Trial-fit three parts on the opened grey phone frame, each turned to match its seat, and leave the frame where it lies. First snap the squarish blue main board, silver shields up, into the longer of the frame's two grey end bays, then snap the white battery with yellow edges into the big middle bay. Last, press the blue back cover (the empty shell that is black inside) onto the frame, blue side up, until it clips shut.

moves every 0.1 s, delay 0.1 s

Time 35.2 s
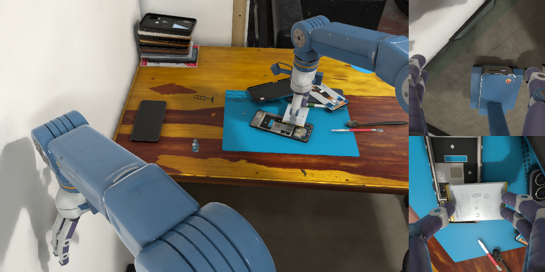C545 R559681450501600501523499597060t500463646i512539647m488539647e599603376 L449661348500600500577500564126t500575645i512426647m488426647e503583284

R493499491500460500500
R493500491500461500500
R494500491500461500500
R494500490500461500500
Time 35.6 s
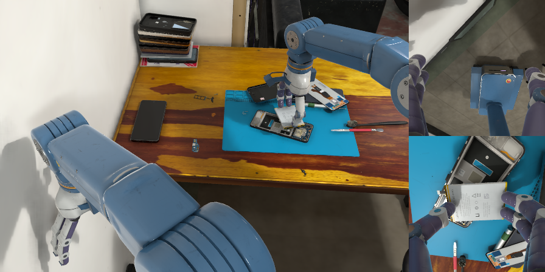C545 R555681449500600501467499595060t500463646i512539647m488539647e596605376 L449661348500600500577500564126t500575645i512426647m488426647e503583284

R494501490500460500500
R494501490500461500500
R494503491500463500500
R496506491500467500500
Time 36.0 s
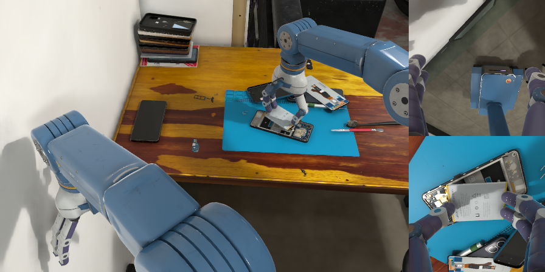C545 R551681448499600501426499568060t500463646i512539647m488539647e594607375 L449661348500600500577500564126t500575645i512426647m488426647e503583284

R500506490500480501500
R504504490501493501500
hold
hold
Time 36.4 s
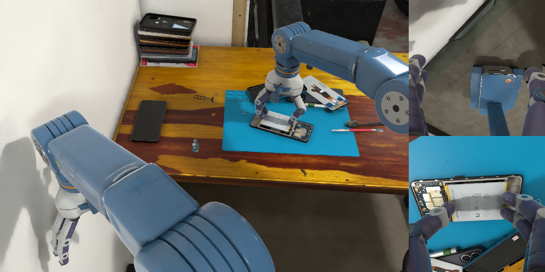C545 R548684448498600500409498541060t500463646i512539647m488539647e593610376 L449661348500600500577500564126t500575645i512426647m488426647e503583284

hold
hold
R505501493
R505502494502500500500
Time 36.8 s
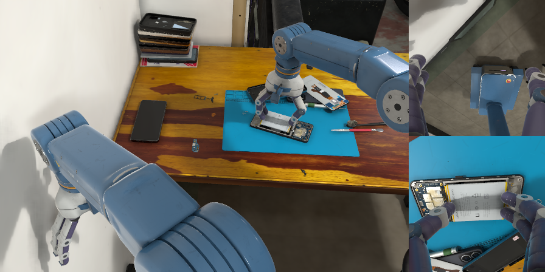C545 R548684448498600501409498541060t500463646i512539647m488539647e592611376 L449661348500600500577500564126t500575645i512426647m488426647e503583284

R505503493
R505501491
R505501491
R505501492
